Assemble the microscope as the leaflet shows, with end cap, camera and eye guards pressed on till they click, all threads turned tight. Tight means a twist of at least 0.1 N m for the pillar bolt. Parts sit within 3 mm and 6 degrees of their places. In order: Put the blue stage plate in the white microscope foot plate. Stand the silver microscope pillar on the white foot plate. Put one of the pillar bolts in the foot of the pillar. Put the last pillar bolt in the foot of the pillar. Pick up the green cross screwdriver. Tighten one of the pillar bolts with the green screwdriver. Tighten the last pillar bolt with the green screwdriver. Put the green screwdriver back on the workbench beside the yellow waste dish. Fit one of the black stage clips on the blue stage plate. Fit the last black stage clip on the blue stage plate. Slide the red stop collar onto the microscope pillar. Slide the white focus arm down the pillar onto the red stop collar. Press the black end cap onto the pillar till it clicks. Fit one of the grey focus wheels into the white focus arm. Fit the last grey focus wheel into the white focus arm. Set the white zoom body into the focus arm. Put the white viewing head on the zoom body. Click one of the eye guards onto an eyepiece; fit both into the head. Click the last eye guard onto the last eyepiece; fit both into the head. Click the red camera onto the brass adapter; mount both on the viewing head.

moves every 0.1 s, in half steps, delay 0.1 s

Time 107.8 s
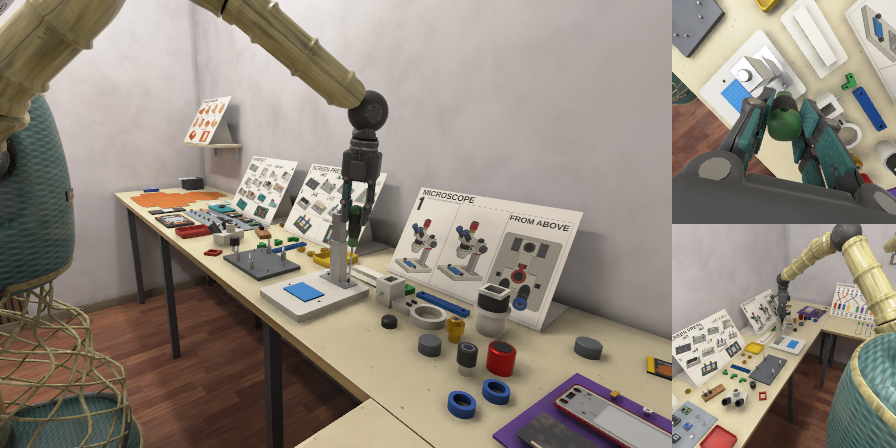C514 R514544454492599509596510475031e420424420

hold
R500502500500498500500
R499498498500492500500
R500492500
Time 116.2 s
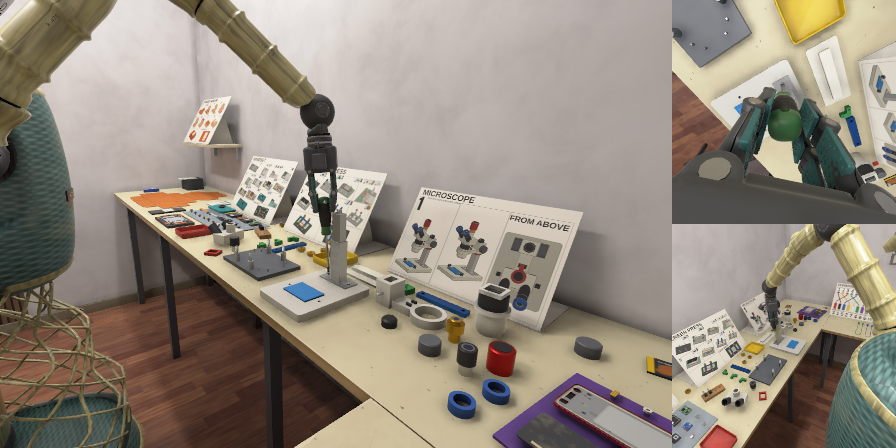C514 R495543476509599492598490486031e399412452

R497496500500506503500
R499490498
R497488500498478504500
R498490501495432506500
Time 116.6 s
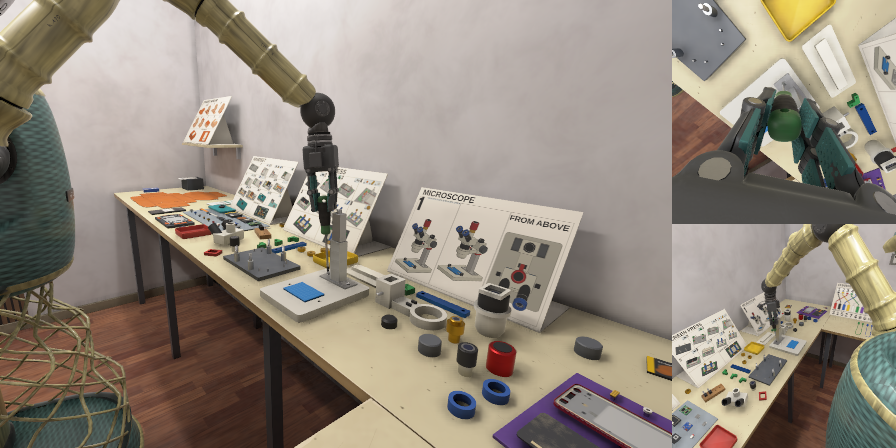C514 R494542476507599491597491479030e397412456

R500494500492398509500
R500498497493388510500e538498410
R500500500493386510500
R500498500493384510500e539512409
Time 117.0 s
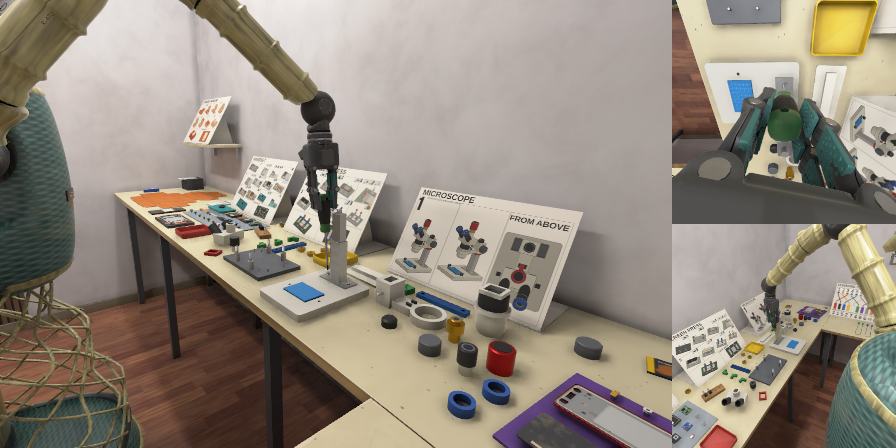C514 R494541476507599491587498550030e402411442

R500500500493384510500
R500500500493386510500e538522417
R500498500492384509500
R500498500492384509500e537530423
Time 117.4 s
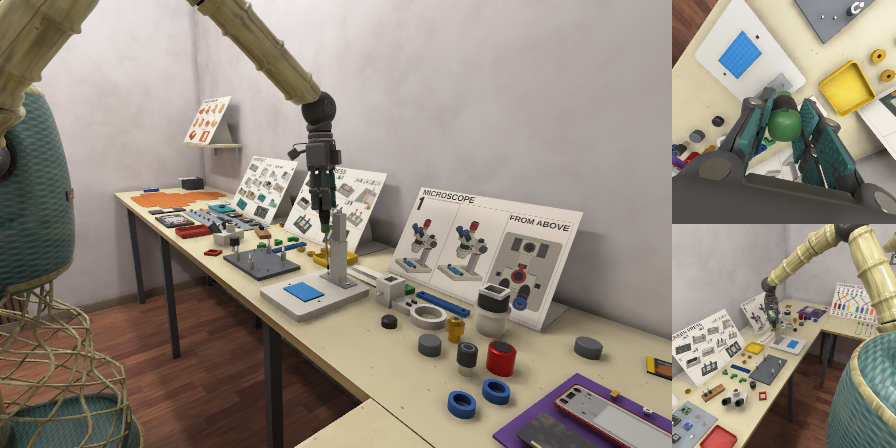C514 R494541476507599492517507598030e410415424

R500500500492384509500
R502502499493386510500
R500500500493384510500e535540437
R498498501492384509500
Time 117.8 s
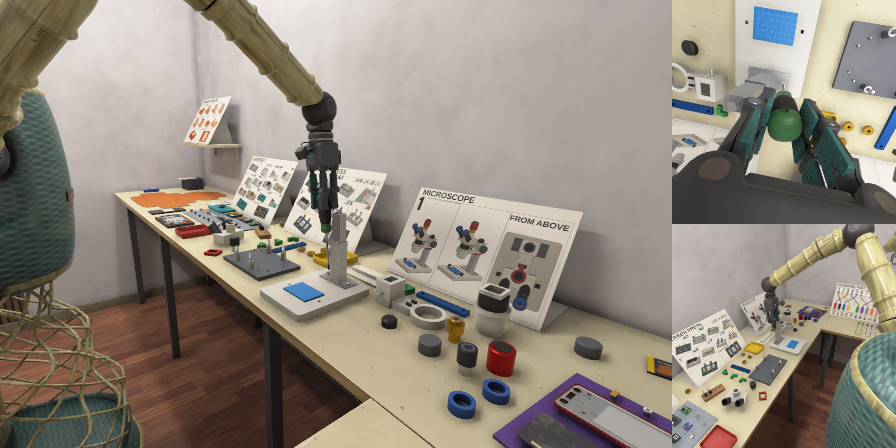C514 R495541476506599492436511576030e417421408

R500500500492386509500e531542447
R500500500492388509500
R500500500492388509500e525542457
R498500501492390509500
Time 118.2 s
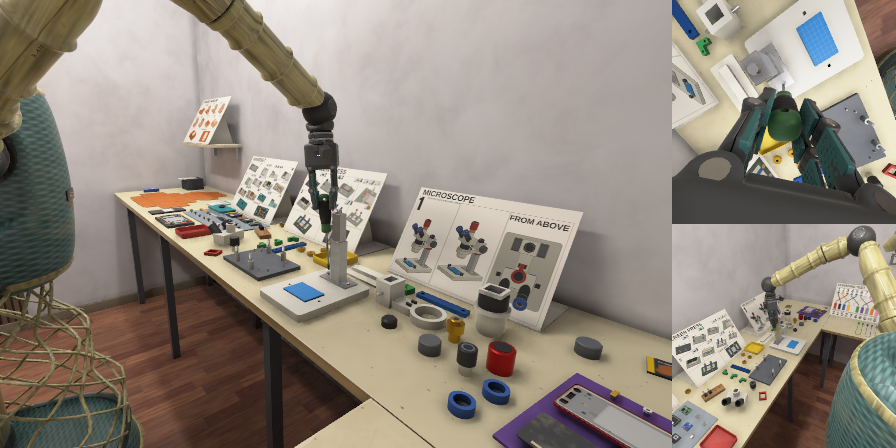C514 R495541476507599491400507501030e424430397

R498500501492390509500e522540466
R500498503493390510500
R498500501493390510500e519536471
R498500501492390509500
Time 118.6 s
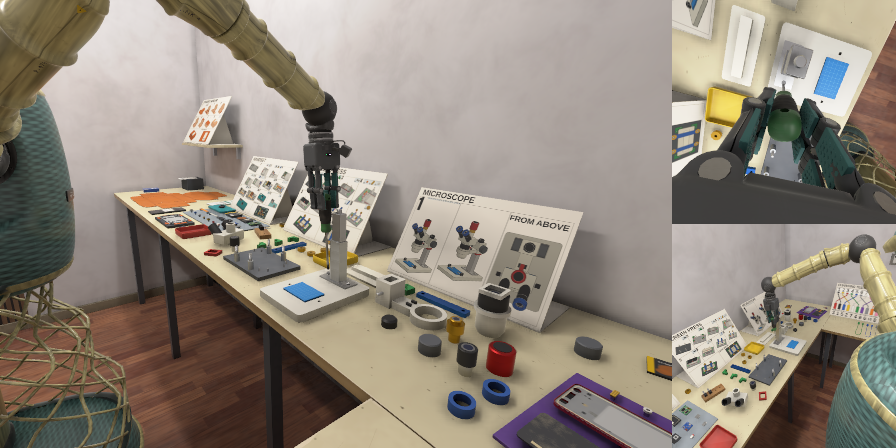C514 R495541476507599491431498428030e428438389

R498500501493402508500e515532476
R498498501496438505500
R500500500498474501500
R498500501500492500500
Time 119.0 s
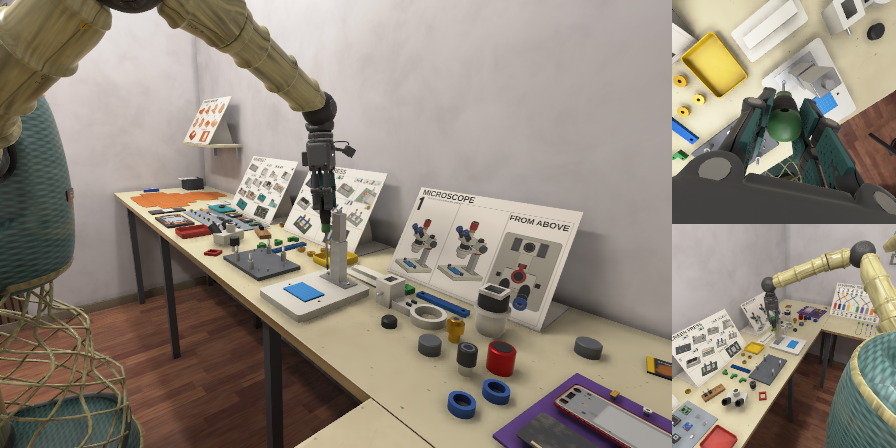C514 R495541476507599491483493402030e431444384

hold
hold
R500498500
hold
R502500499
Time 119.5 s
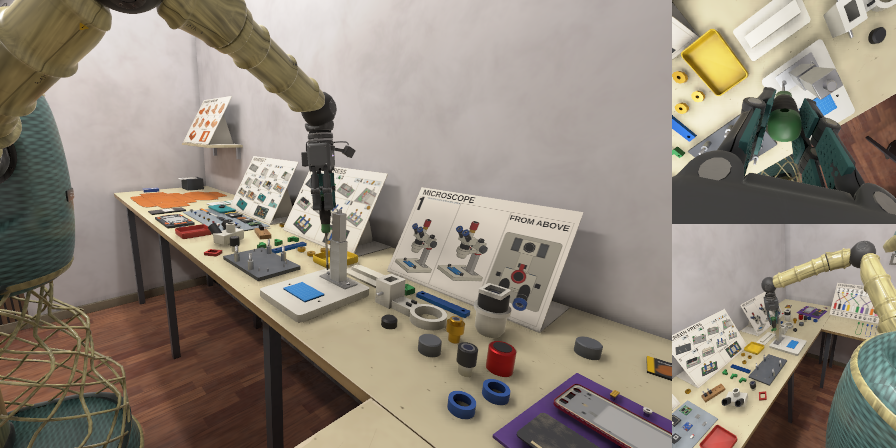C514 R495541476507599492485493401030e431445384

R503502498
R502502496
R502502499
R498504501499498498500
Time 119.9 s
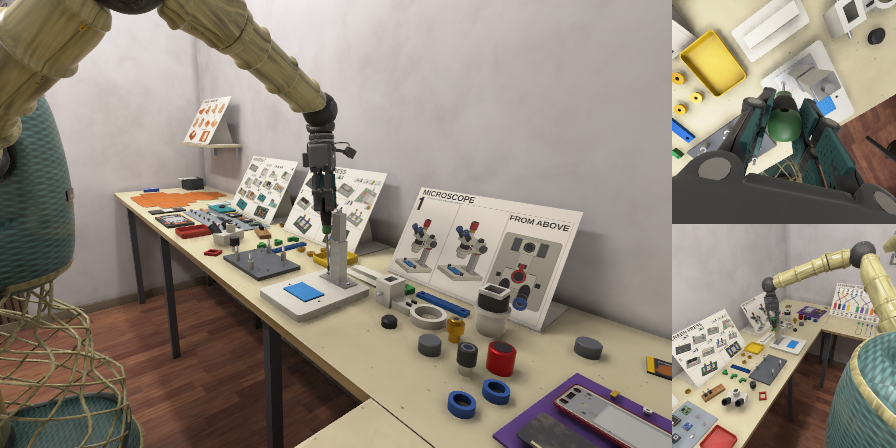C514 R495542476507599492485493401030e431445384

R498506501
R498506501
R500506500500510500500
R497506502502548496500e498490514
